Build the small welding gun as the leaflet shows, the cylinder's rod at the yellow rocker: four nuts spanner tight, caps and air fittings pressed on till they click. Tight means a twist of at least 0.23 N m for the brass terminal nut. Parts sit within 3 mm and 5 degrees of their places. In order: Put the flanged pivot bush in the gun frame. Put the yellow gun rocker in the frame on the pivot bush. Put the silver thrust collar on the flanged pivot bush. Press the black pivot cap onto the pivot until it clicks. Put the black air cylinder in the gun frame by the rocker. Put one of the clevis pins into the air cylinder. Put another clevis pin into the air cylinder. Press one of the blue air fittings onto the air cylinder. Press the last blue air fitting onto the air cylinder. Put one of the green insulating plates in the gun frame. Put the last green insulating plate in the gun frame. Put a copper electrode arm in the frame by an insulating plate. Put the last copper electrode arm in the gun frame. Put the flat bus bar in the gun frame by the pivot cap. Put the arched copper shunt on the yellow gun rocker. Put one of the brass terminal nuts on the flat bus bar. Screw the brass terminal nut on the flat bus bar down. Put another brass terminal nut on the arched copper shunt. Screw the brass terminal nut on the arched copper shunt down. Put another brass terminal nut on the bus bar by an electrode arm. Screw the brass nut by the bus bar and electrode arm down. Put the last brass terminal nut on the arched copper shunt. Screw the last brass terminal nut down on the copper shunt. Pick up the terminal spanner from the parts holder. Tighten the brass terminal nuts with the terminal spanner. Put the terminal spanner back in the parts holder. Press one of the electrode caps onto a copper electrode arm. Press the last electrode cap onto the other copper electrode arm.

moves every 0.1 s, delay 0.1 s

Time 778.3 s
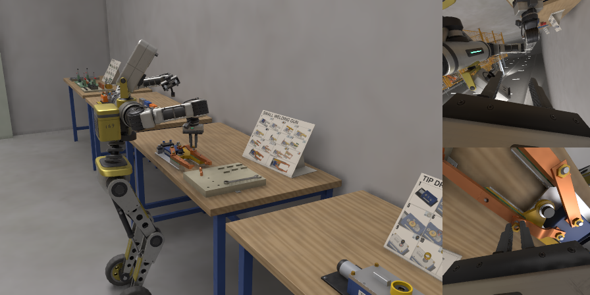C517 R461677826500600500401500514016e474605757 L427600881521506402589457516056e345608928

R500506500
R500504500
hold
hold
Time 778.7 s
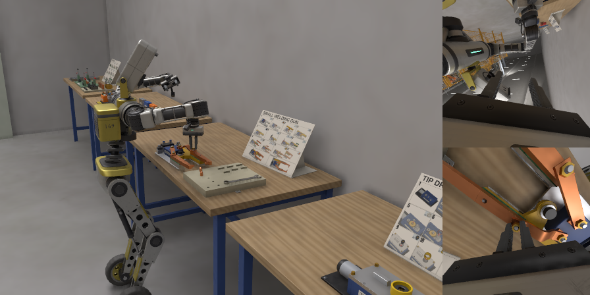C517 R461679826500600500401500514016e474606758 L427600881521506402589457516056e345608928

R500502500500522500500
R500502500500545500500
R500502500500552500500e499494502
R500502500500553500500
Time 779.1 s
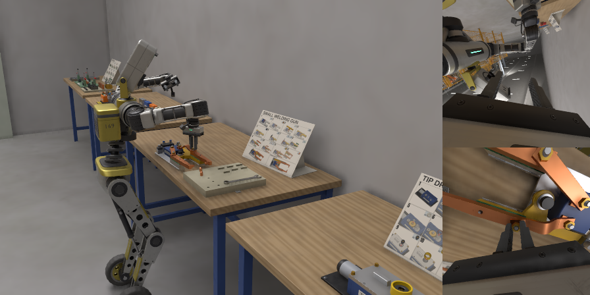C517 R461679826500600500421500562016e473605758 L427600881521506402589457516056e345608928

R500502500500554500500
R500502500500554500500
R500501500500554500500
R500501500500553500500e499495501
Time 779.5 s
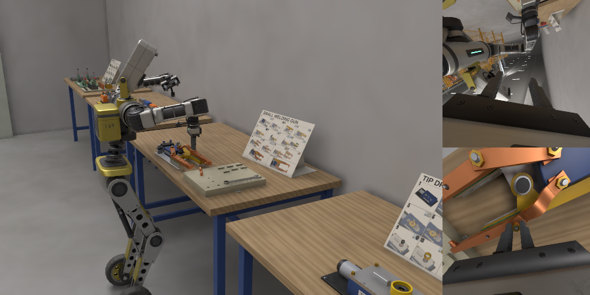C517 R461679826500600500491500600016e473604758 L427600881521506402589457516056e345607928

R500501499500553500500
R500501499500553500500
R500501499500553500500e498493502
R500501499500553500500
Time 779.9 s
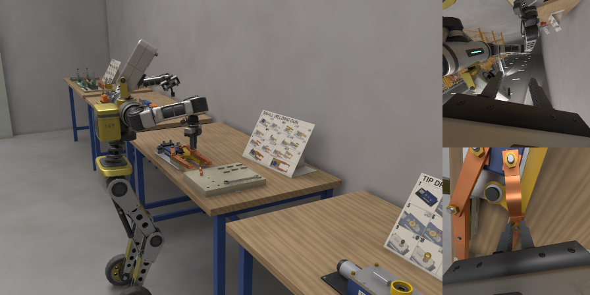C517 R461679826500600500566500575016e473601759 L427600881521506402589457516056e345608928

R500501499500553500500
R500501499500553500500
R500501499500553500500
R500501499500553500500e498493503
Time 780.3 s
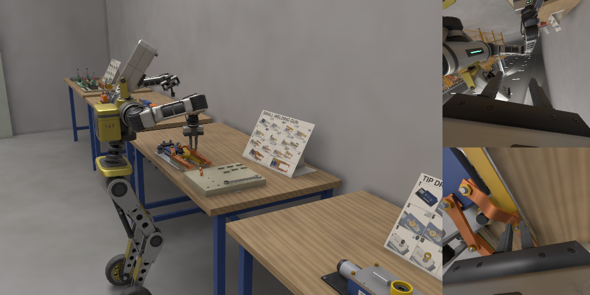C517 R461679826500600500600500503016e472599759 L427600881521506402589457516056e345608928

R500501499500553500500
R500501499500553500500
R500501499500553500500e497492503
R499501499500553500500
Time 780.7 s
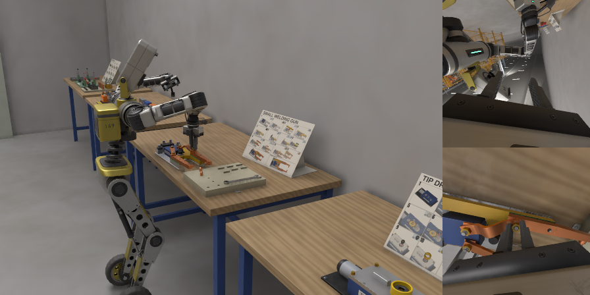C517 R461679826500600501571500430016e471596760 L427600881521506402589457516056e345608928

R499501499500553500500
R499501499500553501500
R499501499500553501500e496491505
R499501499500553500500
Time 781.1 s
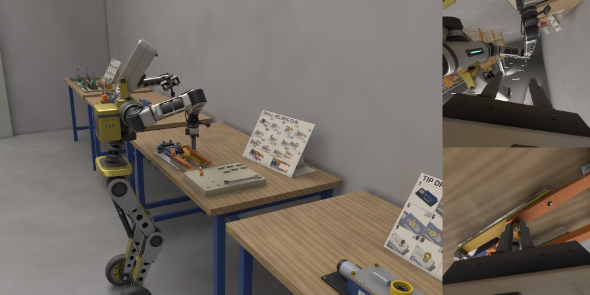C517 R461679826500600500498500400016e470592762 L427600881521506402589457516056e345608928

R499501499500553500500
R499501499500553501500
R499501500500553501500
R499501500500549500500
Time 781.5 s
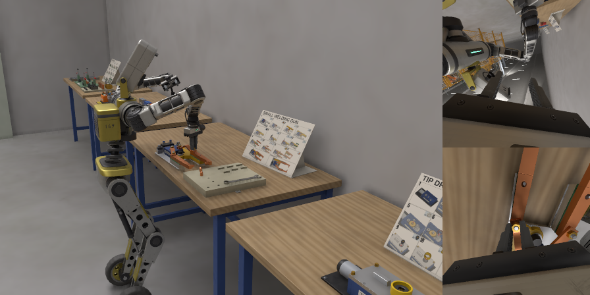C517 R461679826500600500426500433016e468588764 L427600881521506402589457516056e345608928

R499501500500530500500
R500501500500510500500
hold
hold
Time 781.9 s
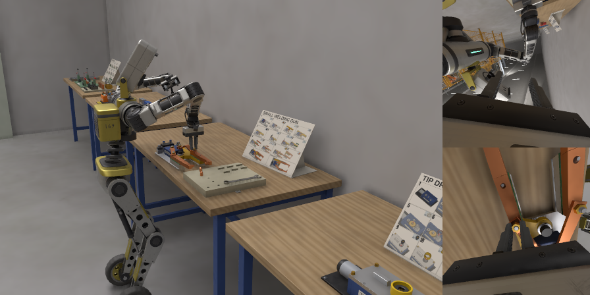C517 R461679826500600500411500455016e467587765 L427600881521506402589457516056e345608928

R500499500500495500510
R500498500500487500509
R500498501500471500500
R500499501500456500500e504507497
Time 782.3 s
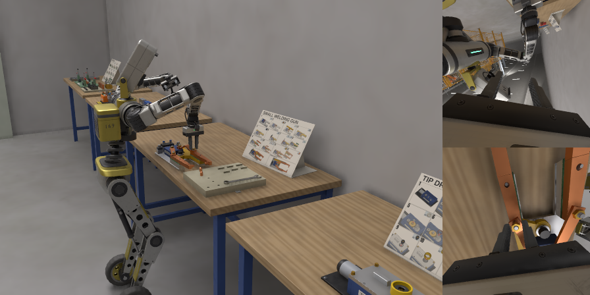C517 R461678826500600500423500436025e468588764 L427600881521506402589457516056e345608928

R500500500500450500500
R500500500500449500500
R500500500500448500500
R500500501500448500500
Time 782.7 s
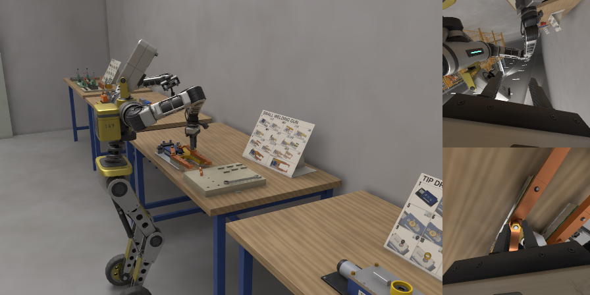C517 R461678826500600500490500400025e470592762 L427600881521506402589457516056e345607928

R500500500500448500500e502506498
R500500500500448500500
R500500500500449500500
R500500500500449500500
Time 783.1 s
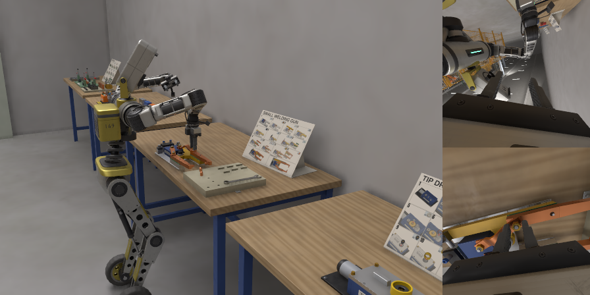C517 R461678826500600500564500423025e471596761 L427600881521506402589457516056e345608928

R500500500500448500500
R500500500500448500500
R500501500500449500500e501503500
R500500500500449500500
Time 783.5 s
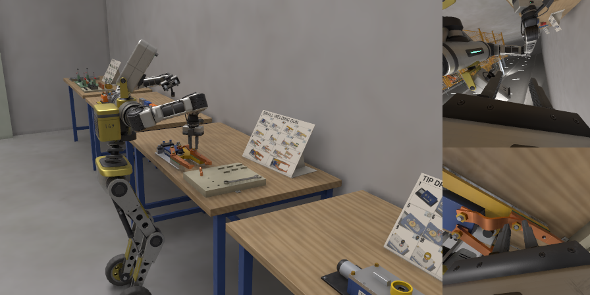C517 R461679826500600500600500492025e472598760 L427600881521506402589457516056e345607928

R500500500500448500500
R500500500500448500500
R500500500500449500500
R500500500500449500500
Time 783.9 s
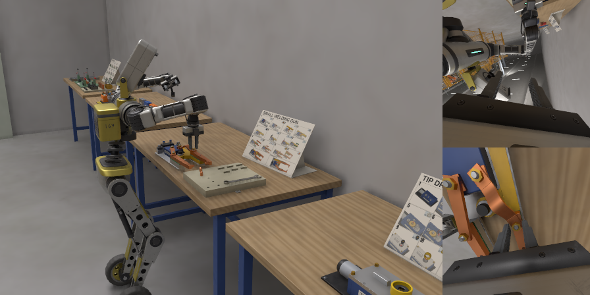C517 R461678826500600500576500565025e473601759 L427600881521506402589457516056e345607928

R500500500500448500500e501504498
R500500500500448500500
R500500500500448500500
R500500500500448500500
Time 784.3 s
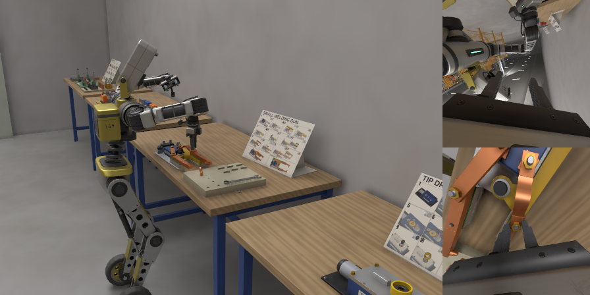C517 R461678826500600500507500600025e473604758 L427600881521506402589457516056e345608928

R500500500500449500500e500501501
R500501500499449500500
R500500500499448500500
R500500500500452500475
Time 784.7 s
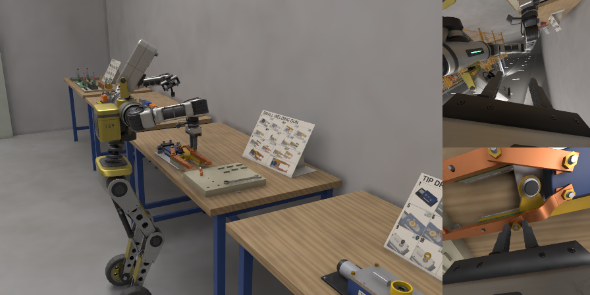C517 R461679826500600500434500575025e473605758 L427600881521506402589457516056e345607928

R500500500500473500500
R500500500500497500500
R500500500500523500500
R500500500500544500500e499495501
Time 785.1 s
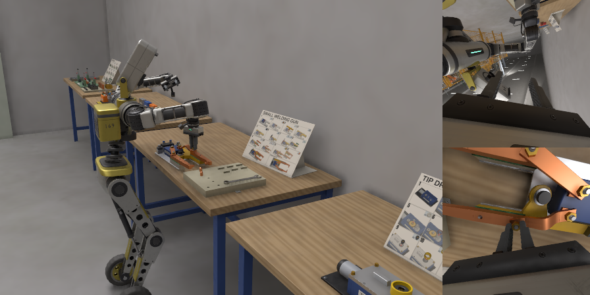C517 R461678826500600500434500575016e474606758 L427600881521506402589457516056e345608928

R500500500500552500500
R500500500500553500500
R500500500500553500500
R500500500500553500500e499494501
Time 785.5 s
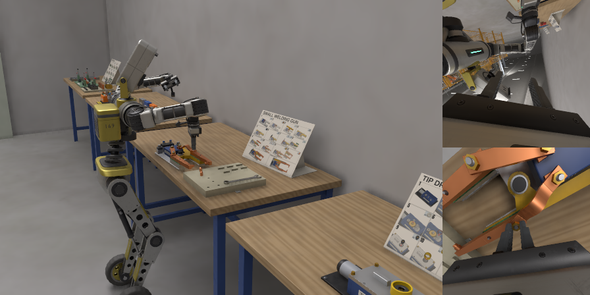C517 R461679826500600500510500600016e473604758 L427600881521506402589457516056e345608928

R500500500500553500500
R500500500500553500500
R500500500500553500500e498493502
R500500500500553500500
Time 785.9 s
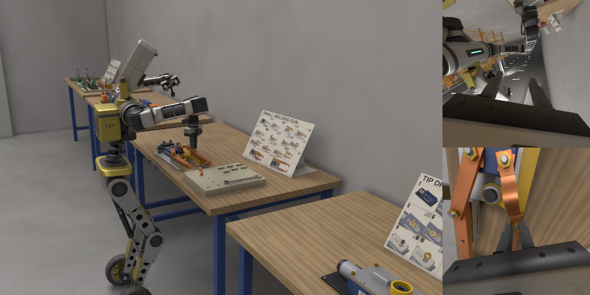C517 R461679826500600500572500569016e473601759 L427600881521506402589457516056e345608928

R500500500500553500500
R500500500500553500500
R500500501500553500500
R500500501500553500500e498492503
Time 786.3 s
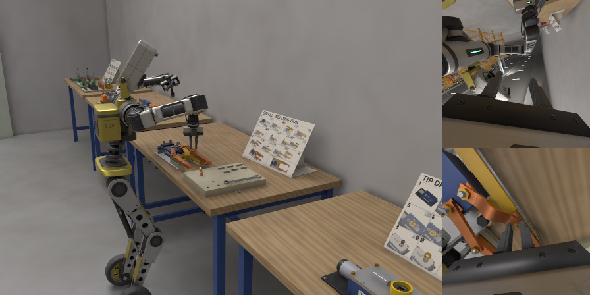C517 R461679826500600500600500495016e472599759 L427600881521506402589457516056e345608928

R500500501500553500500
R500500500500553500500
R500500500500553500500
R500499500500553500500e496490504
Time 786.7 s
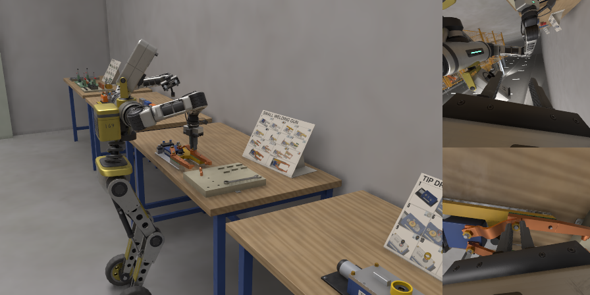C517 R461679826500600500565500424016e471596760 L427600881521506402589457516056e345607928

R500499500500553500500
R500499500500553500500
R500499500500553500500
R500499500500553500500
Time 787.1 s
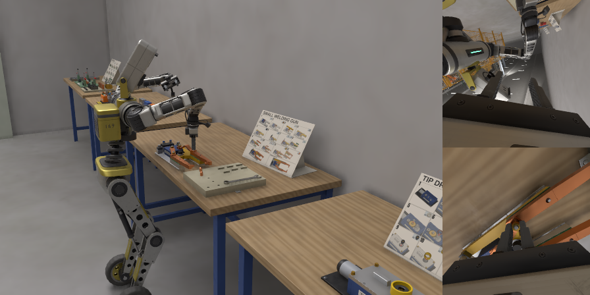C517 R461679826500600500490500401016e470592762 L427600881521506402589457516056e345608928

R500499500500553500500
R500499500500553500500e494487506
R500499500499553500500
R500499500500549500500
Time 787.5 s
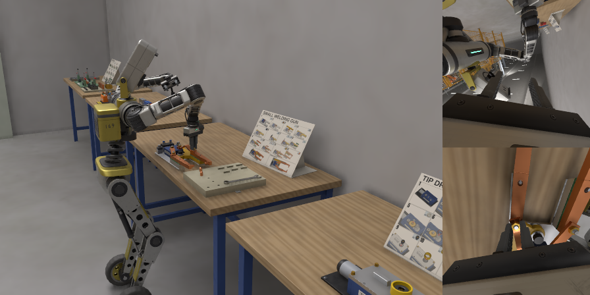C517 R461679826500600500421500439016e467588764 L427600881521506402589457516056e345607928

R500499500500530500500
hold
R500499500500502500500
hold
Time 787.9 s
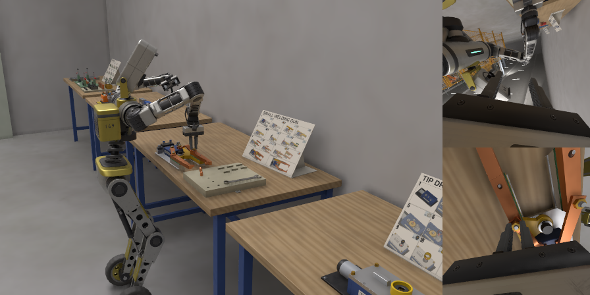C517 R461679826500600500407500463016e467586765 L427600881521506402589457516056e345608928

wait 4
R500498500
hold
hold
R500499500500495500510
R500499500500487500509
R500500499500471500500
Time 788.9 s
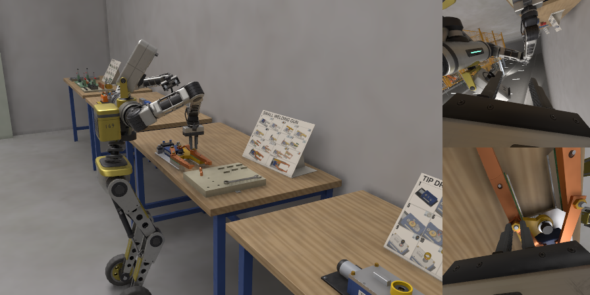C517 R461678827500600500410500457026e467587765 L427600881521506402589457516056e345608928

R500501499500456500500
R499501500500450500500
R500501500500449500500
R500500500500448500500
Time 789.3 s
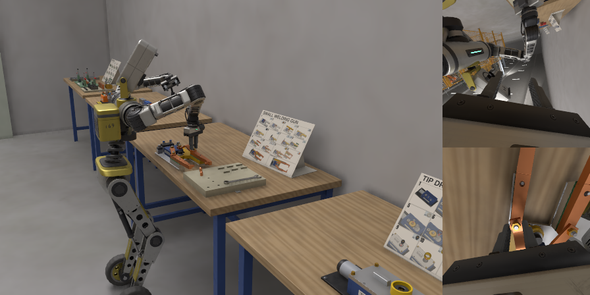C517 R461679826500600500454500411025e469591762 L427600881521506402589457516056e345608928

R500500500500448500500
R500500500500449500500e502505498
R500500500500449500500
R500500500500448499500
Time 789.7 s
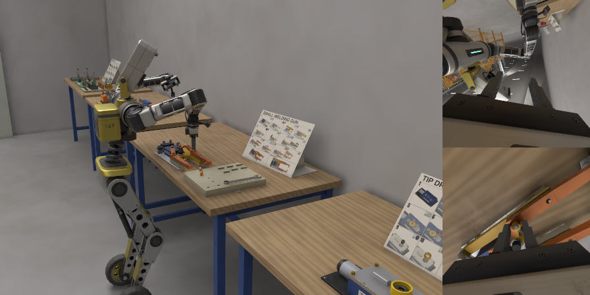C517 R461678826500600500531500405025e471594761 L427600881521506402589457516056e345608928

R500500500500448500500
R500500500500449500500
R500500500500449500500
R500500500500448500500e501504499
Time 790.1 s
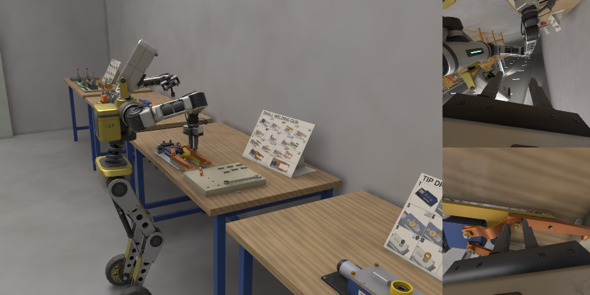C517 R461678826500600500589500455025e472598760 L427600881521506402589457516056e345608928

R500500500500448500500
R500500500500448500500
R500500500500449500500
R500500500500449500500
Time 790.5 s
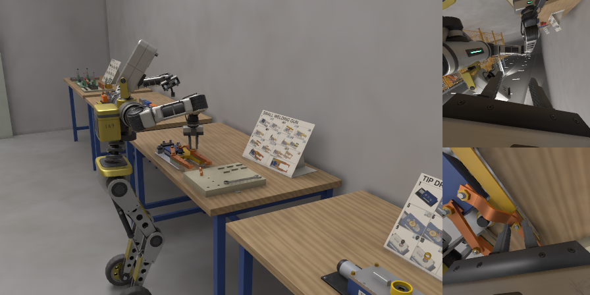C517 R461679826500600500594500533025e473601759 L427600881521506402589457516056e345608928

R500500500500448500500e501503499
R500500500500448500500
R500501500500448500500
R500501500500449500500
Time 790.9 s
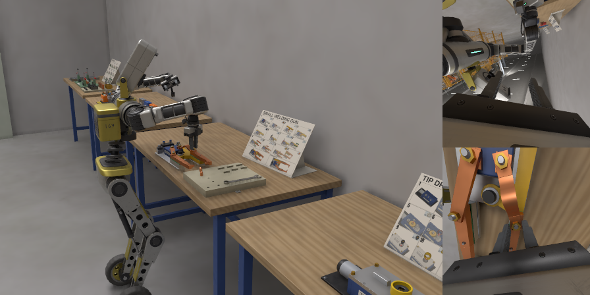C517 R461679826500600500543500590025e473603758 L427600881521506402589457516056e345607928

R500500500500449500500
R500499500499448500500e500501501
R500500500499448500500
R500500500500449500500
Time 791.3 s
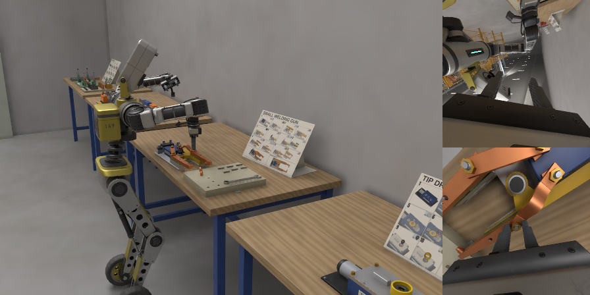C517 R461679826500600500457500590025e473604758 L427600881521506402589457516056e345608928

R500500500500453500475
R500500500500472500500
R500500500500496500500
R500500500500523500500e499495502
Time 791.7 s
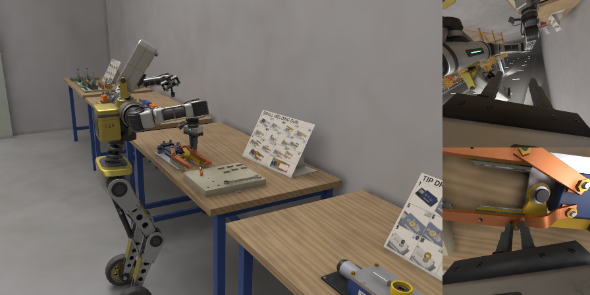C517 R461678826500600500423500564016e474606757 L427600881521506402589457516056e345608928

R500500500500543500500
R500500500500551500500
R500500500500553500500
R500500500500553500500
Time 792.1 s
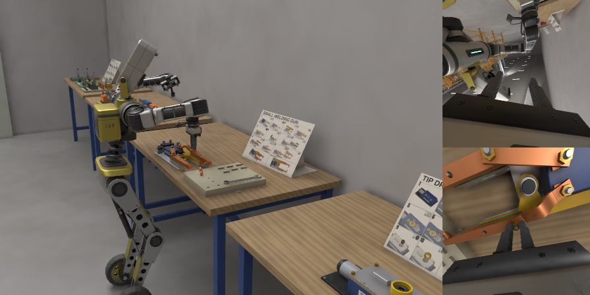C517 R461679826500600500476500597016e473604758 L427600881521506402589457516056e345607928

R500500500500552500500e499495501
R500500500500552500500
R500500500500552500500
R500500500500552500500e498492502
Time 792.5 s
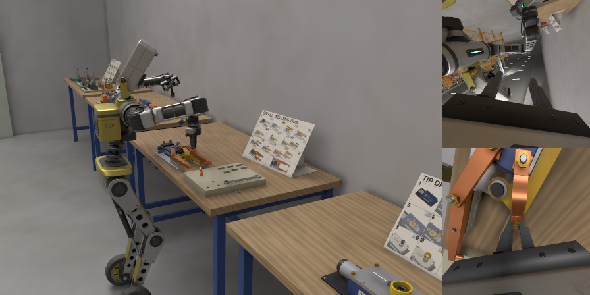C517 R461679826500600500553500585016e473603758 L427600881521506402589457516056e345607928

R500500500500552500500
R500500500500552500500
R500500500500552500500
R500500500500552500500
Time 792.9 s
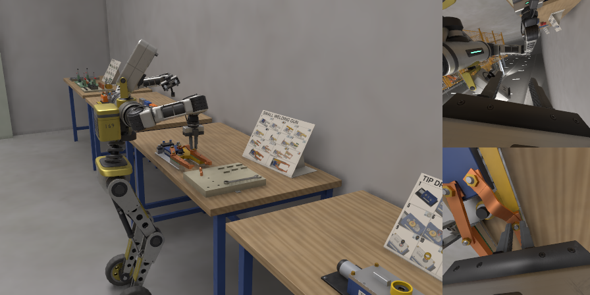C517 R461679826500600500598500521016e472600759 L427600881521506402589457516056e345608928

R500500500500553500500e498492502
R500500500500553500500
R500500500500552500500
R500500500500552500500
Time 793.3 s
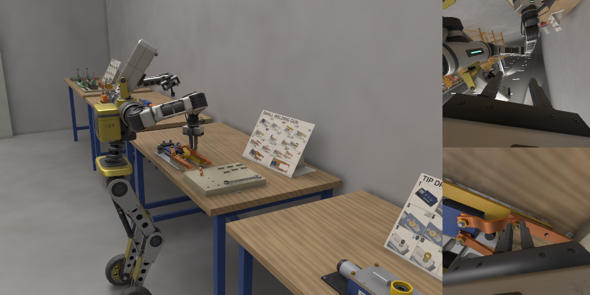C517 R461679826500600500577500436016e471597760 L427600881521506402589457516056e345607928

R500500500500552500500e497491503
R500500500500552500500
R500500500500552500500
R500500500500552500500
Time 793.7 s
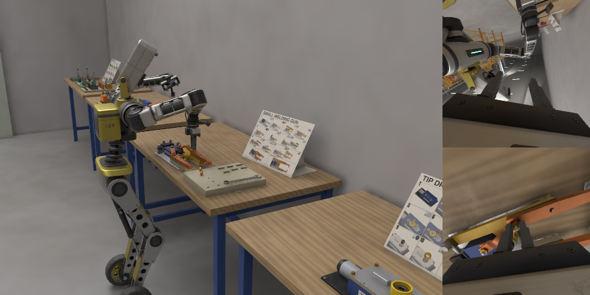C517 R461679826500600500508500400016e470594761 L427600881521506402589457516056e345607928

R500500500500552500500
R500500500500553500500e495489505
R500500500500553500500
R500499500500552500500
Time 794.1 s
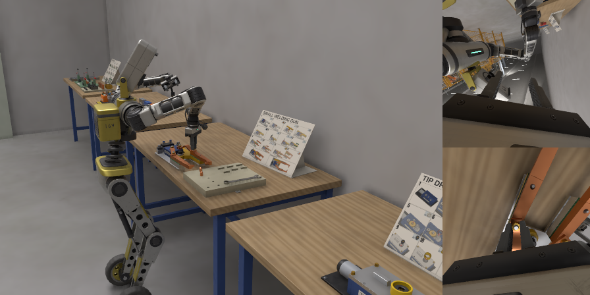C517 R461679826500600500441500419016e468589763 L427600881521506402589457516056e345607928

R500499500500548500500
R500499500500530500500
hold
hold
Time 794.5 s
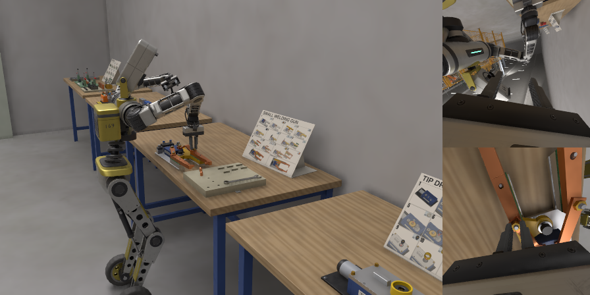C517 R461679826500600500407500463016e467587764 L427600881521506402589457516056e345607928

R500499500500500500500
R500499500500499500510
R500500500500495500509
R500501500500488500500
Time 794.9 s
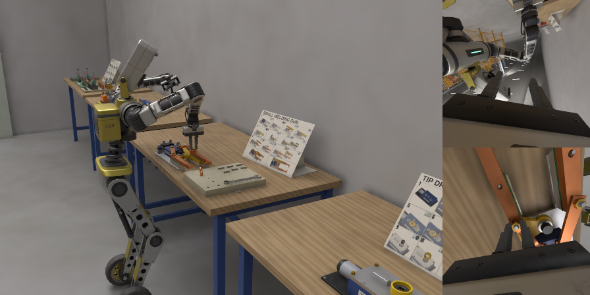C517 R461679826500600500408500460025e467587764 L427600881521506402589457516056e345607928

R500501500500472500500
R500500500500456500500
R500500500500450500500
R500500500500449500500
